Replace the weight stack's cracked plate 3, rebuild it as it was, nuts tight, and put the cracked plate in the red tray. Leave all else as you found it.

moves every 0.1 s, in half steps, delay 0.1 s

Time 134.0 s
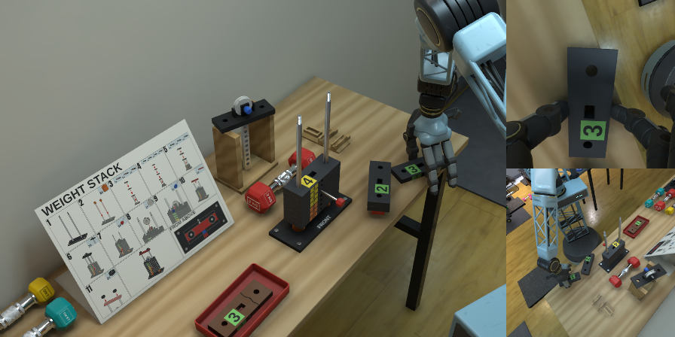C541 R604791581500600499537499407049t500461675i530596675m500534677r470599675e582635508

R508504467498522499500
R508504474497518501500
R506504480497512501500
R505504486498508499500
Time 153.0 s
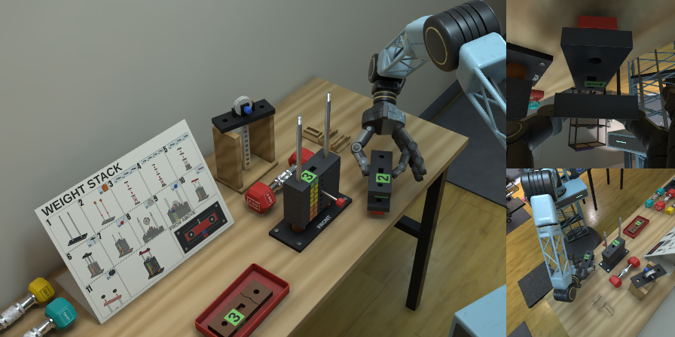C541 R570772558487555417599498484048t500463675i530599675m500534677r470598675e593659527

hold
Ri500498501
R501492498i500497501
R500476493500504500500e495478489
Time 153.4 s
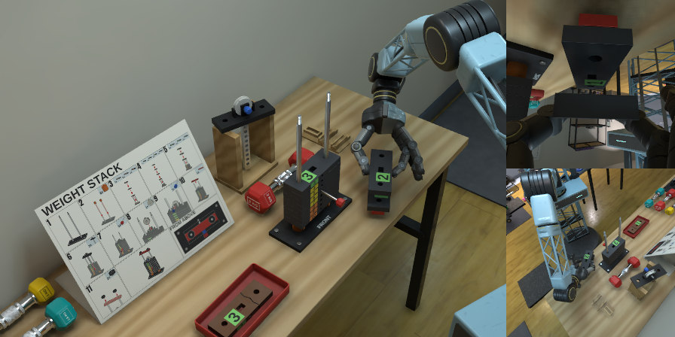C541 R570772558487555417599498484048t500463675i530597675m500534677r470595676e593659527

R497454486500508500500
R496430478500514500500
R496414473500518500500
R492402473500518500500
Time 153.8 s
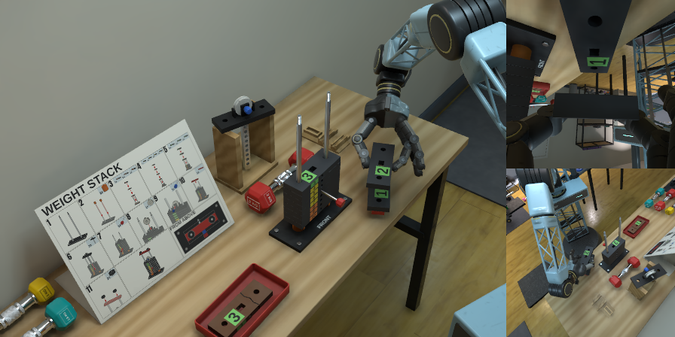C541 R569759553479555419597498474048t500463675i530595676m500534677r470595676e595646522

R487396472500518500500
R483394474500518500500
R483392474497518501500
R480394477497518501500
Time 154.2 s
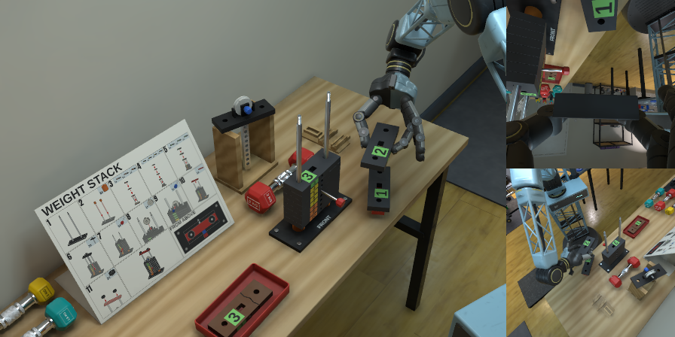C541 R565738547469555423592498461047t500463675i530595676m500534677r470595676e598627511

R476396479499518502500
R473396479500518500500
R469396482498518499500
R463398483497518501500
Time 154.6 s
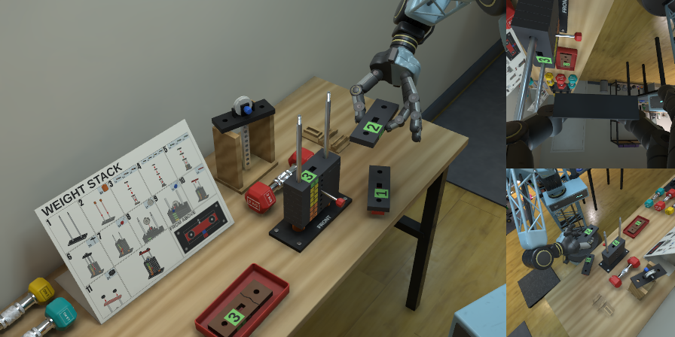C541 R560719543459555427587498450047t500463675i530595676m500534677r470595676e601616501

R458402484499520502500
R448410484499518502500
R440418486499514502500
R432440493
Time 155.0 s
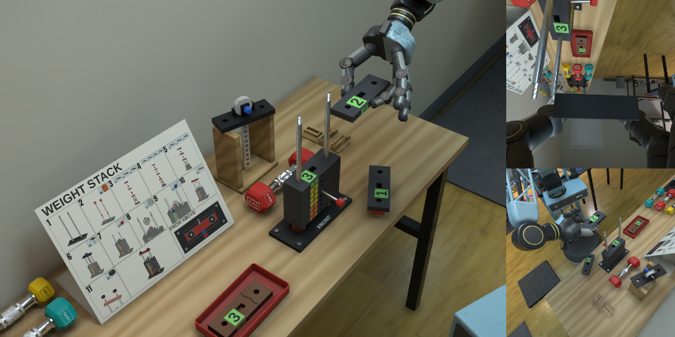C541 R547698540449555434578498438047t500463675i530595676m500534677r470595676e604603486

R426464498
R426496503499502502500
R429516505
R443522505
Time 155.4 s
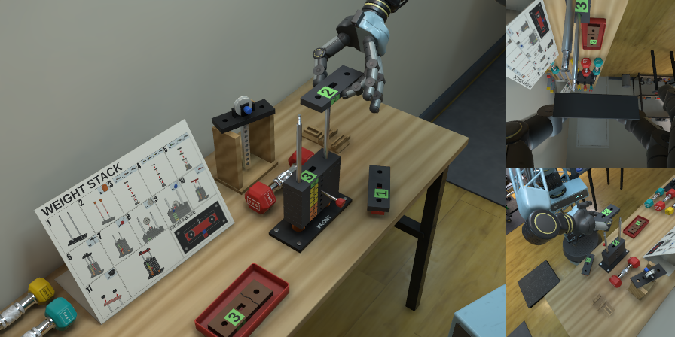C541 R533695540449555434578497437047t500463675i530595676m500534677r470595676e601604486

R458516505
R478508504
hold
hold
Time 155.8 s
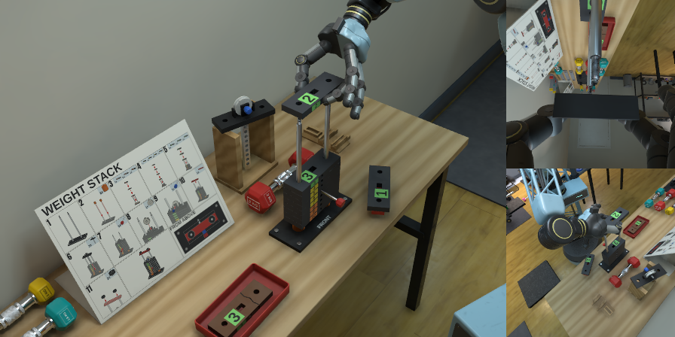C541 R525699541448555434578498437047t500463675i530595676m500534677r470595676e596608489

hold
hold
hold
R503506499501500498500
R502518501
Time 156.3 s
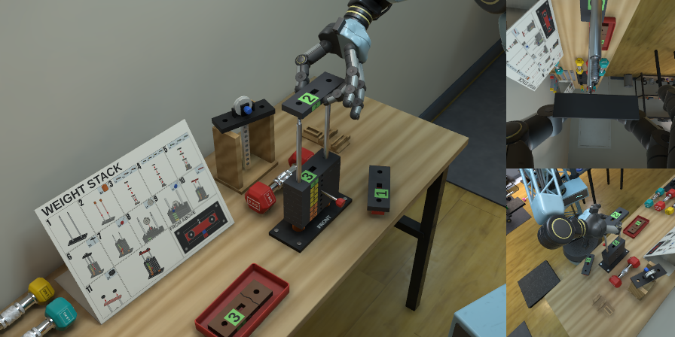C541 R525699541448555434577498437047t500463675i530595676m500534677r470595676e596608489

R502524501501502498500
R502522501
R503520499
R502520501
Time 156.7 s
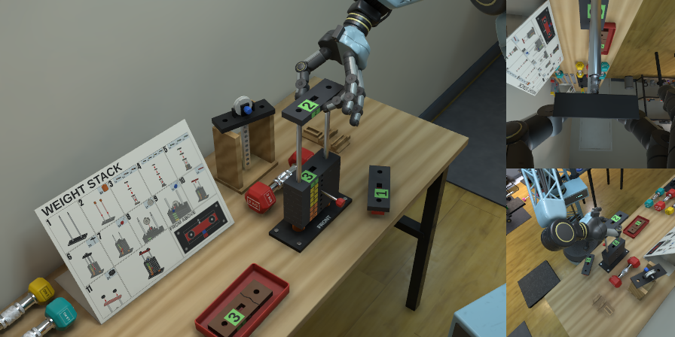C541 R525704541448556435577498436047t500463675i530595676m500534677r470595676e595609490

R502522501
R503518499
R503508499e490506500
Re492502497
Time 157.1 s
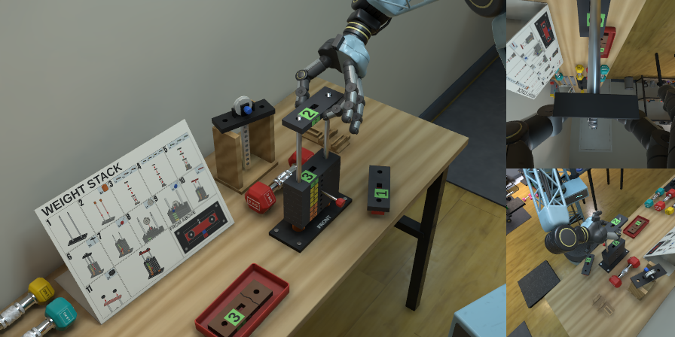C541 R526710541448556435577497436047t500463675i530595676m500534677r470595676e593611491

R500496500
hold
R500498500
R500516500
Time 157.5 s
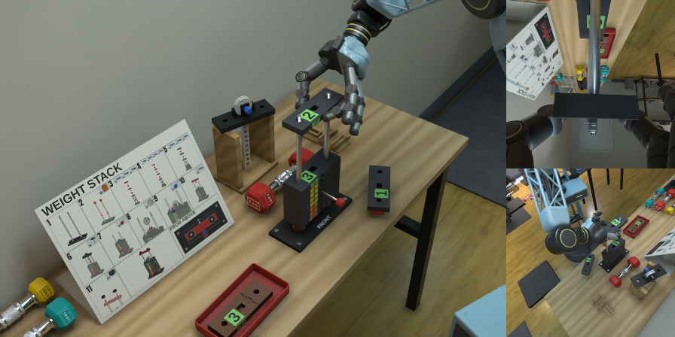C541 R526710541448556435577498436047t500463675i530595676m500534677r470595676e593611491

R502538501499500502500
R502564501498500503500
R502580501
R502588501
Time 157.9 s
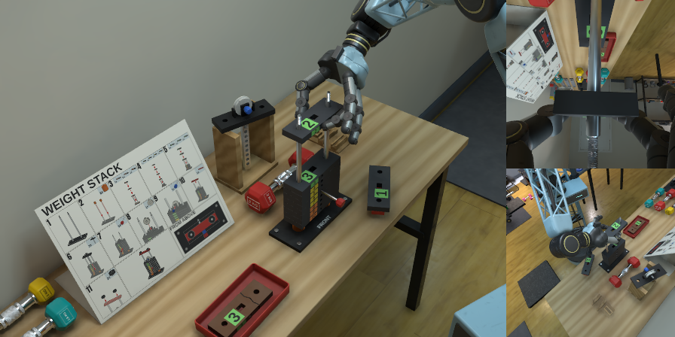C541 R525720541448555435577498437047t500463675i530595676m500534677r470595676e590617497

R502590501
R502588501
R502582501
R502562501
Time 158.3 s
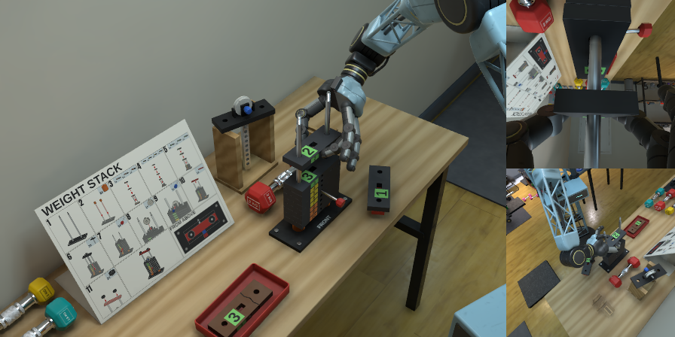C541 R526741541448554434577498437047t500463675i530595676m500534677r470595676e587627504

R500544500
R500528500
R500522500t500523493m500465488
R502512501t500508498m500487497
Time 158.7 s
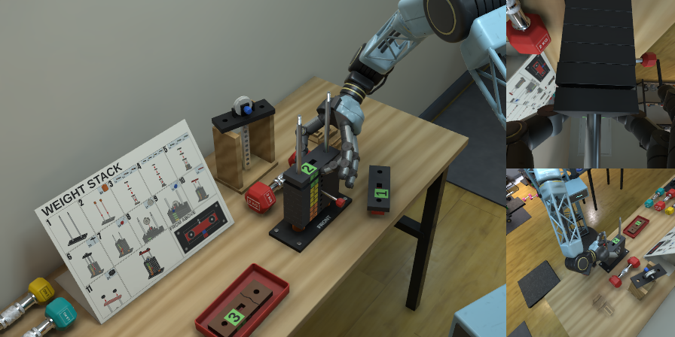C541 R525750541448554434577498437047t500464675i530595676m500534677r470595676e586631507

Rt500499500m500500501
hold
Rt500499500m500499500
R501502498t500499500m500499499
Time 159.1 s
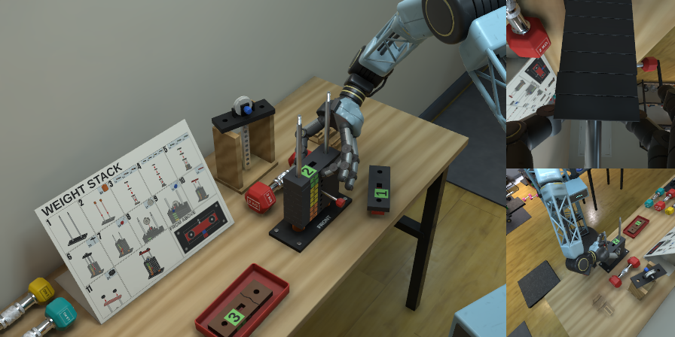C541 R525751541448554435577498437052t500462675i530595676m500537678r470595676e585632507

Rt500497500m500501499
Rt500494500i500510495m500505499r500510495
Rt500493500i500517491m500506500r500517491
Rt500496500i500520488m500504500r500517491
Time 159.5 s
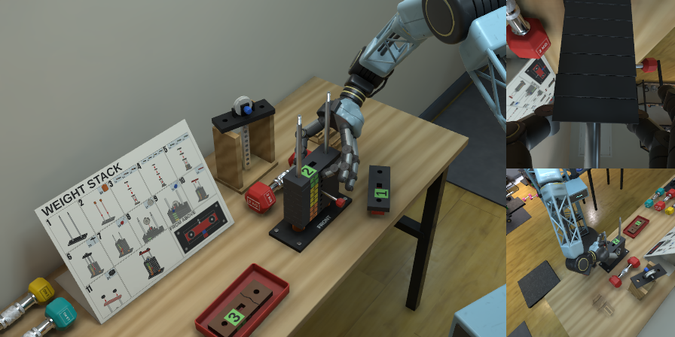C541 R525751541447555435577498436058t500458675i530599674m500540677r470599674e586632507

Ri500516489r500516489
Ri500514489r500514489
Ri500510492r500511491
Rr500508494
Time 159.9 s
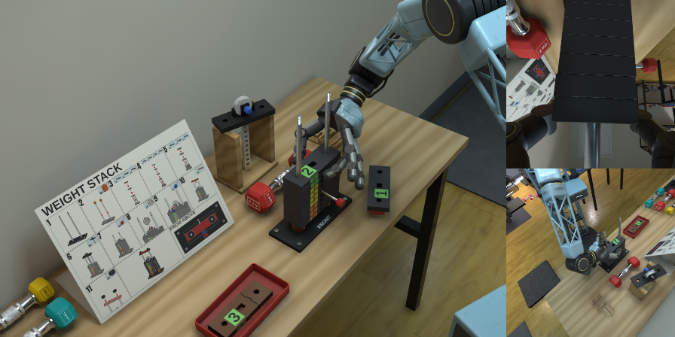C541 R526751541447555435577498436064t500455675i530619661m500542678r470619661e586632507

Ri500503497
R502498504t500498501i500502499m500502501
R515496517t500497501m500503501
R529494532m500503500
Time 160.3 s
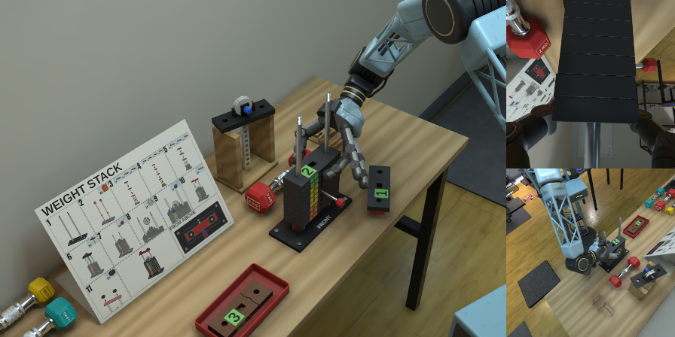C541 R526751541447555435577498436064t500455675i530624657m500543678r470625657e586632507

R546490550t500498500e515514520
R557490565500498500500t500500499m500500499
R564498570500490500500m500499500
R567512569500480500500t500501500
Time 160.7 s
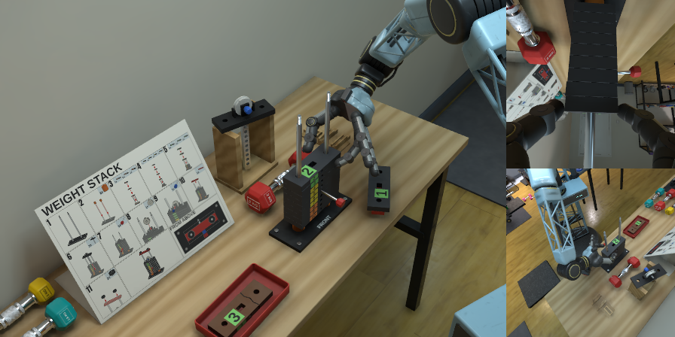C541 R534749551448555435577498437069t500453676i530625657m500545678r470625657e589635512

R570534554500468500500
R574556538500460500500
R575570521499460502500
R574574512499464502500
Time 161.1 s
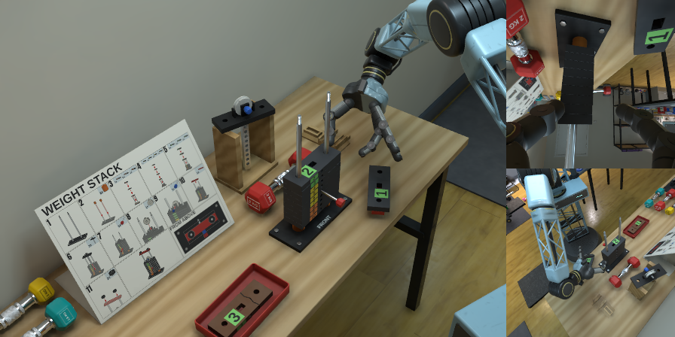C541 R552758563466555424591498458067t500454676i530625657m500544678r470625657e593654525

R572570505500468500500
R565564503501470498500
R554552503501476498500
R538538501500484500500
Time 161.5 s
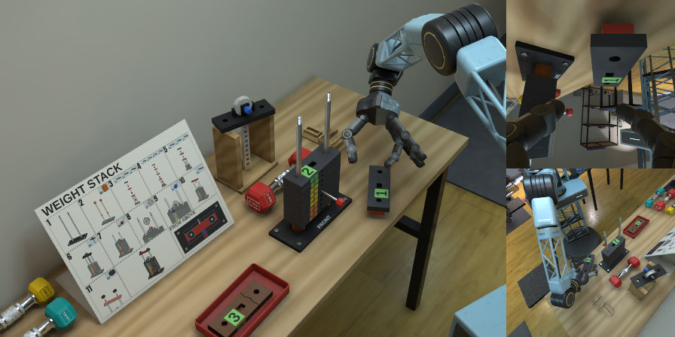C541 R566770565482554418597499478067t500454676i530625657m500544678r470625657e593664529

R520520499500492500500
hold
hold
hold
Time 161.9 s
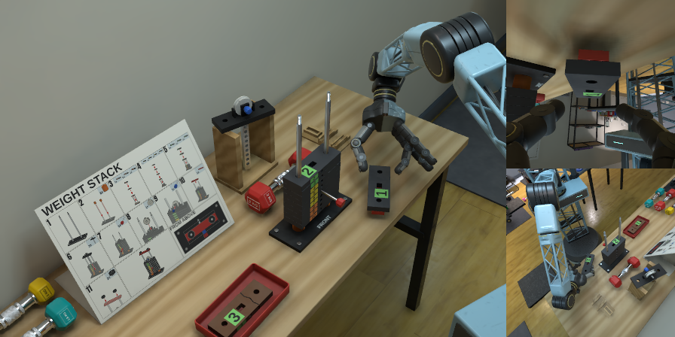C541 R571775565488554417599499485067t500454676i530625657m500544678r470625657e593668531

R497514486
R493526474
R491534467
R494534469t500502500m500498500
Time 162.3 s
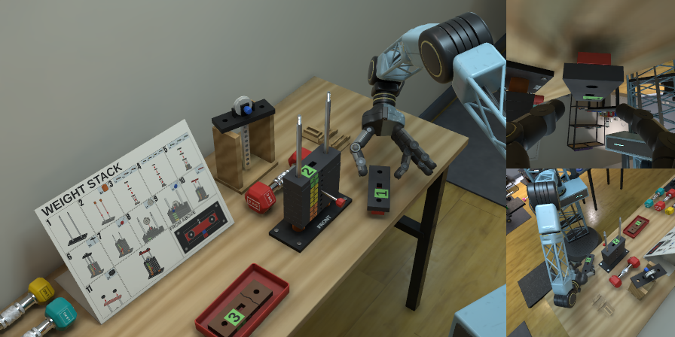C541 R571779561488554417599499485067t500454676i530625657m500544678r470625657e592668530

R497532479t500503500m500496500
R500526490501500498500t500511498i500497502m500484497r500497502
R499516497t500502500i500500499m500498500r500500499
Ri500501499r500501499
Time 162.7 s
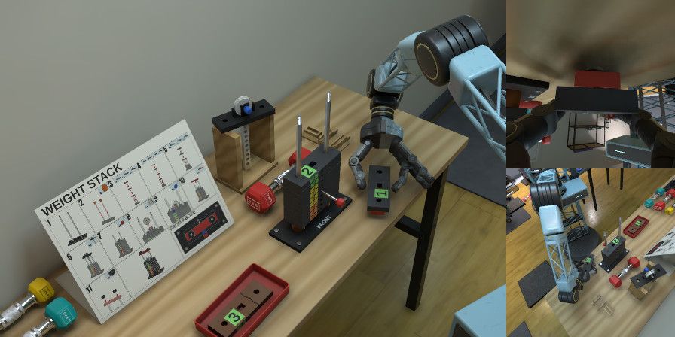C541 R570786557488554417599498485055t500459675i530623659m500537677r470623659e590670530

Rm500506502
Rt500504500m500501500
Rt500505500
Rm500499500
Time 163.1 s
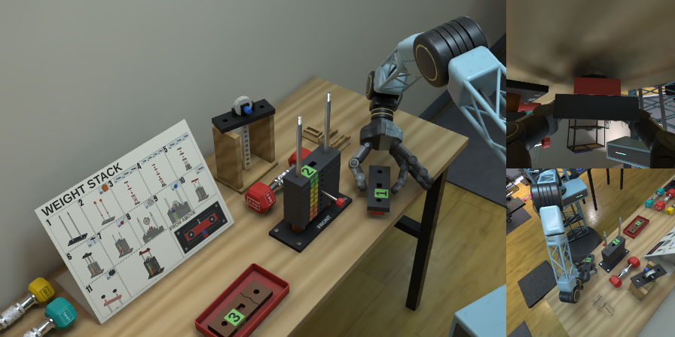C541 R570786557488555417599498485060t500458676i530625656m500541678r470625657e590670530

Rt500505500
Rt500505499i500499501m500492499r500499501
R502500501t500516496i500494505m500474493r500495504
Rt500527491i500493506m500459485r500493506
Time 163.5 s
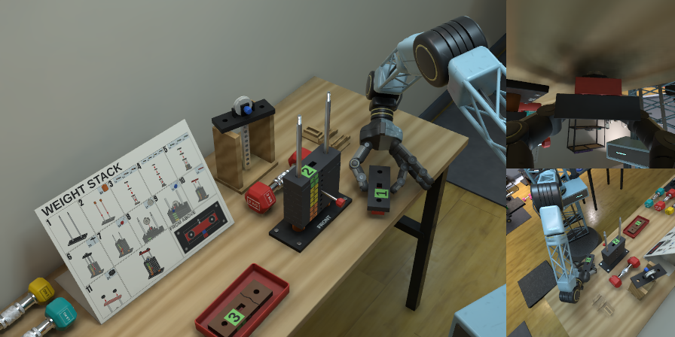C541 R570786557488555417599498485052t500462676i530625657m500538678r470625657e590670530

Rt500530489i500493506m500457482r500493506
Rt500532489i500492506m500456482r500492506
Ri500492506r500492506
Ri500492506r500492506
